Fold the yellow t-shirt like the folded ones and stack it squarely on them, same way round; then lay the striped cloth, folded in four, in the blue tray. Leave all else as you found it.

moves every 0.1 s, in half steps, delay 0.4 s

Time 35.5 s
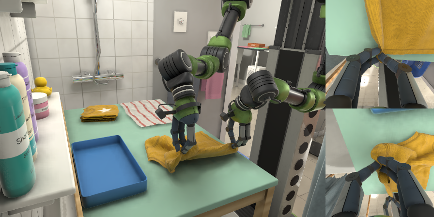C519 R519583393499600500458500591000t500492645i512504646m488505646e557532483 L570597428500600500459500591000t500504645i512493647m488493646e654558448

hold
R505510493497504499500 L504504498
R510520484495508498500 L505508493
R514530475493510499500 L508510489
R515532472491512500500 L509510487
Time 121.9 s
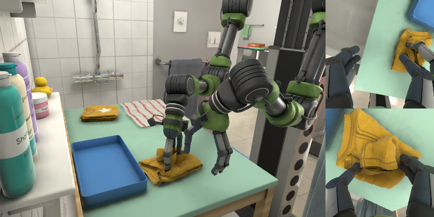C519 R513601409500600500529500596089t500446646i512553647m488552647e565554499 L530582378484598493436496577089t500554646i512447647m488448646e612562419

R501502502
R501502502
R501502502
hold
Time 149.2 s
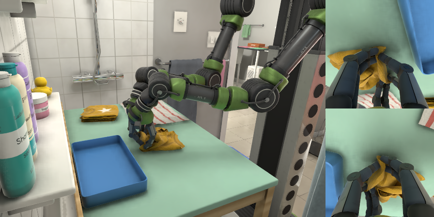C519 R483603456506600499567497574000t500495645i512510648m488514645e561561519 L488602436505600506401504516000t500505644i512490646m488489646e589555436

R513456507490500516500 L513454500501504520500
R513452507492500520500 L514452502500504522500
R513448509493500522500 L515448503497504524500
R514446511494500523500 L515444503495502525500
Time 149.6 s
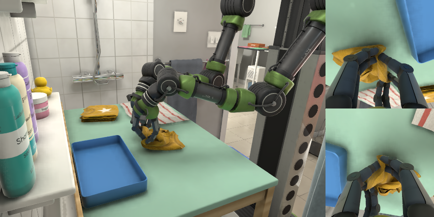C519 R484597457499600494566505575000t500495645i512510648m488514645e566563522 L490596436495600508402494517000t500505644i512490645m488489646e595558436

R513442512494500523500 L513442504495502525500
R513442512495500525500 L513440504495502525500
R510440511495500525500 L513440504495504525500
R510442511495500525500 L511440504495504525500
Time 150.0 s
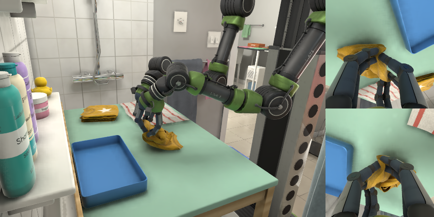C519 R486589458488599490565516575000t500495645i512509648m488514645e570564525 L492589436484598508403482519000t500505644i512490645m488489646e601561437

R508442512492500524500 L510442502495504525500
R505444511492500524500 L508444503495502525500
R504448512494500523500 L505446502497502524500
R501450511495500521500 L503448501496502522500
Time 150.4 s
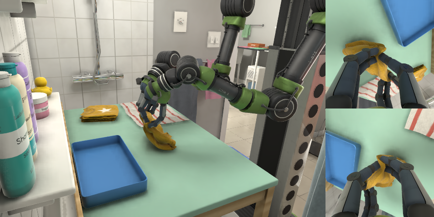C519 R487580459476596487562526574000t500494645i512509648m488514645e575566528 L493580437471596506407470521000t500505644i512490645m488490646e606563437

R498452510496502518500 L501450502497502520500
R496452511496502518500 L499452503496502518500
R495454512496502518500 L497454504497502517500
R493456513496502518500 L493454504496502518500
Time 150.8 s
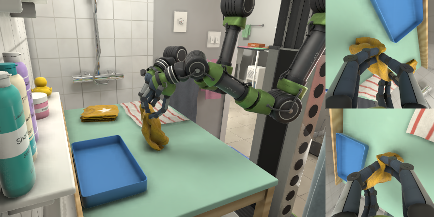C519 R488572460464592483558536573000t500494645i512509648m488513645e579567530 L494572438459591504412460523000t500505644i512490645m488490646e610564438

R493458513497502515500 L491456505496502518500
R490458512497502515500 L491456505496502518500
R488460513495500516500 L489458505497502517500
R486462512496500518500 L489460505497502517500
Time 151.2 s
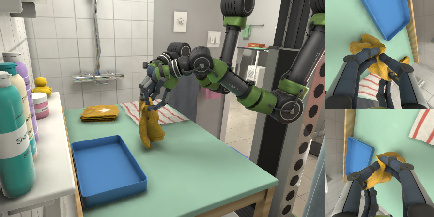C519 R487565461456588481555543571000t500494645i512509648m488513645e580567531 L493565439451587504416452525000t500505644i512490645m488490646e611564438

R489472510 L490470503497502513500
hold
hold
L501494497499500503500
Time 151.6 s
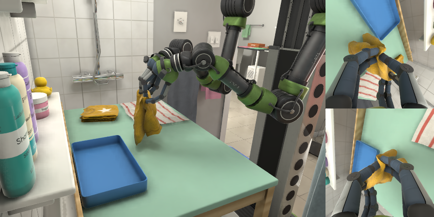C519 R485559462449584479552549570000t500494645i512509648m488513645e580567532 L491559440444583503421445527000t500505644i512490645m488490646e611564438

hold
hold
hold
hold
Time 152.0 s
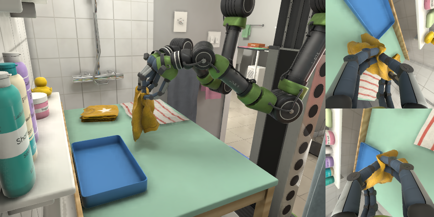C519 R484557463447582478550551570000t500494645i512509648m488513645e580567532 L490557441441581503423443528000t500505644i512490645m488490646e611564439

hold
hold
hold
hold
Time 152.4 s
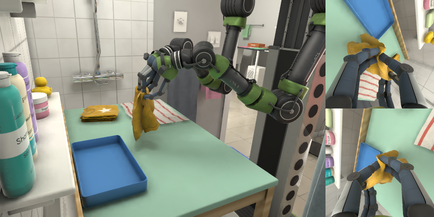C519 R484557463447582478550551570000t500494645i512509648m488513645e580567532 L490557441441581503423443528000t500505644i512490645m488490646e611564439

hold
hold
hold
R502496504 L502494499
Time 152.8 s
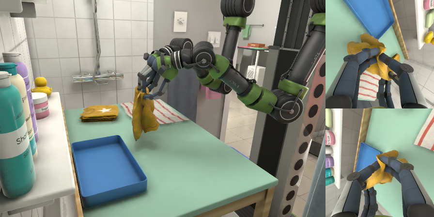C519 R484557463447582478550551570000t500494645i512509648m488513645e580567532 L490557441441581503423443528000t500505644i512490645m488490646e611564439

R501492502 L502492499
R503490501 L501488502
R502488499 L501488502
hold
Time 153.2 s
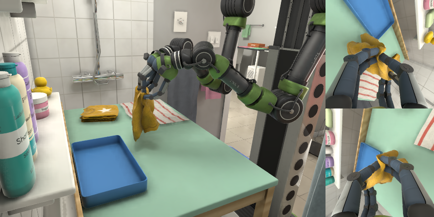C519 R484557463447582478550551570000t500494645i512509648m488513645e580567532 L490557441441581503423443528000t500505644i512490645m488490646e611564439

hold
hold
hold
hold
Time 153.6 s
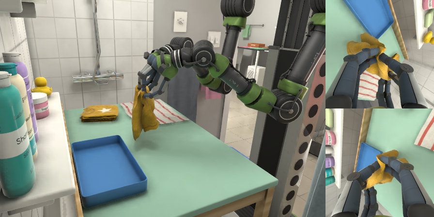C519 R484556462446582479550551570000t500495645i512509648m488513645e580567531 L490556441441581503423443527000t500505644i512490645m488490646e611564439

B502499500
B504497500
B504497500
hold
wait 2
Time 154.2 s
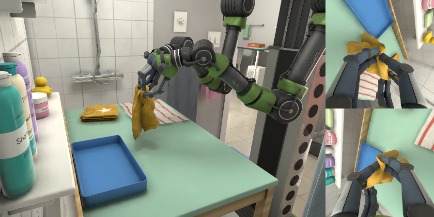C519 R484556462446582479550551570000t500495645i512509648m488513645e579567531 L489555441441581503423443528000t500505644i512490645m488490646e610564439

hold
hold
hold
hold
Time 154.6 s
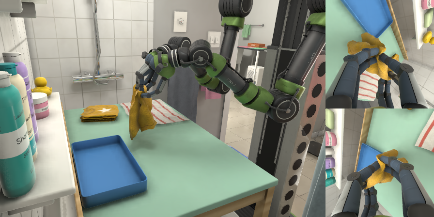C519 R482556463447582479550551570000t500495645i512509648m488513645e578567531 L488556441441581503423443528000t500505644i512490645m488490646e609564439

hold
hold
R503498501 L503498501
hold
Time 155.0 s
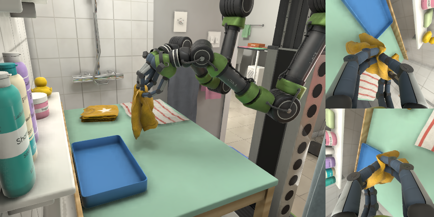C519 R483556463446582479550551570000t500495645i512509648m488513645e578567531 L488556441441581503423443528000t500505644i512490645m488490646e609564439

hold
hold
hold
hold
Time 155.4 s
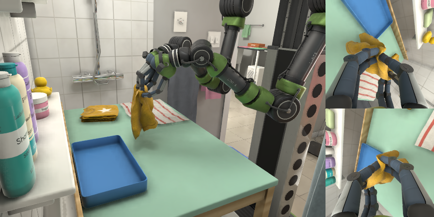C519 R483556463446582479550551570000t500495645i512509648m488513645e578567531 L488555441441581503423443528000t500505644i512490645m488490646e609564439

hold
hold
hold
hold
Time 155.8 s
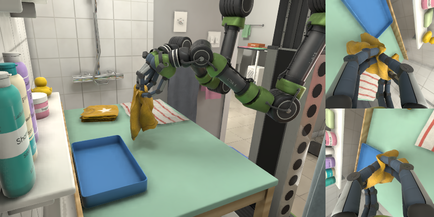C519 R483556463446582479550551570000t500495645i512509648m488513645e578567531 L488556442441581503423443528000t500505644i512490645m488490646e609564439

L503498501
hold
hold
hold
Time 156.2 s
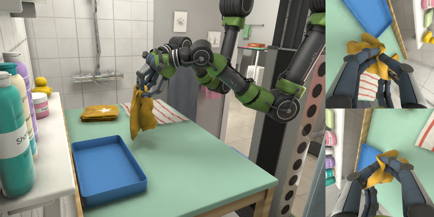C519 R483556463446582479550551570000t500495645i512509648m488513645e578567531 L488556442441581503423443528000t500505644i512490645m488490646e609564439

hold
hold
hold
hold
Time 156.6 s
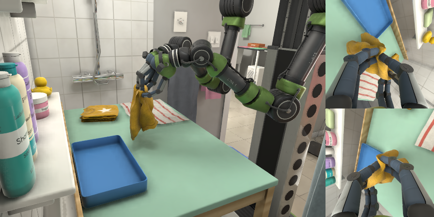C519 R483556463446582479550551570000t500495645i512509648m488513645e578567531 L488556442441581503423443528000t500505644i512490645m488490646e609564439

hold
hold
R503498501
hold
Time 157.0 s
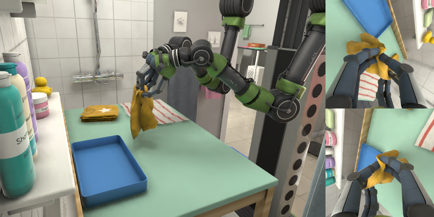C519 R483556463446582479550551570000t500495645i512509648m488513645e578567531 L488556442441581503423443528000t500505644i512490645m488490646e609564439

Re492512493 Le490510498
R503496501e488520490 L502496499e486518498
Re481528485 Le481526498
Re478532482 Le477530498
Re475536481 Le474534497
Re471540479 Le470538497
